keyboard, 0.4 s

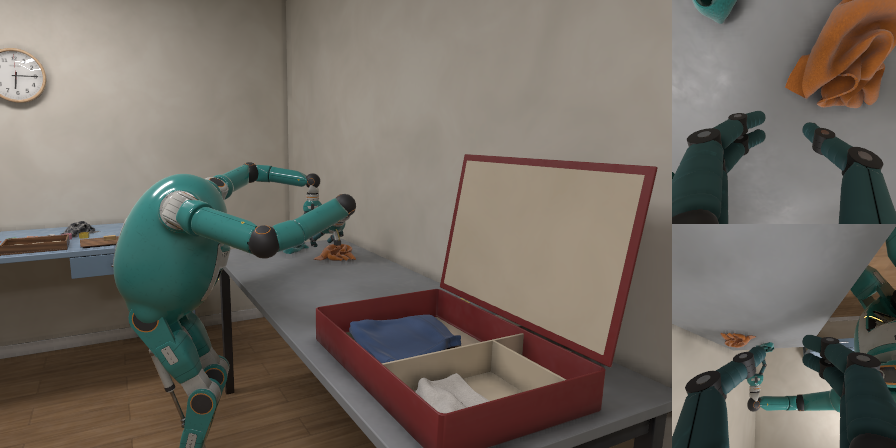R -47 381 1714, -32 64 70, -91 -1 -41, 40, tips 0 -29 145, 12 28 147, -12 28 146. L -108 462 2284, 0 100 -1, 100 0 2, 41, tips 0 29 145, 12 -28 147, -12 -28 146. Base. Camera 608, 0 18 98, 100 0 0

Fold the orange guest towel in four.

L> d4 f14 w8 q15 x1
